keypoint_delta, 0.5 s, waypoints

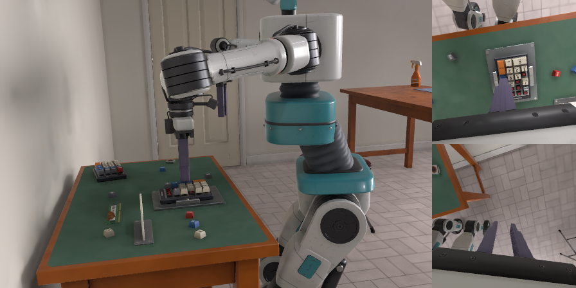R 16 269 1727, 0 100 0, 24 0 97, 33. L -97 347 1148, 0 100 0, 18 0 -98, 0. Base. Camera 1181, -1 22 98, 100 4 0

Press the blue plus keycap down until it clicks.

L499517501502500495500500503 B500500500
